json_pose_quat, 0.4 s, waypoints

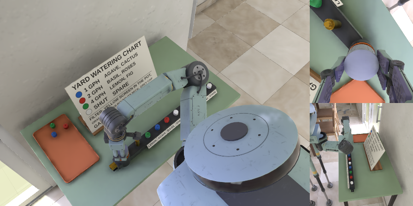R 484 122 118, 0 0 -100, -76 65 0, 55. Base. Camera 71 308 1160, 40 -35 -85, -66 -75 0
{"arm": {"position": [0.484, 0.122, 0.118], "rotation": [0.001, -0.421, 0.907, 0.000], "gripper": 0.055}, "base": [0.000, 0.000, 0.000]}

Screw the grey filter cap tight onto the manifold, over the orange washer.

{"arm": {"position": [0.484, 0.122, 0.116], "rotation": [0.001, 0.010, 1.000, 0.000], "gripper": 0.046}}
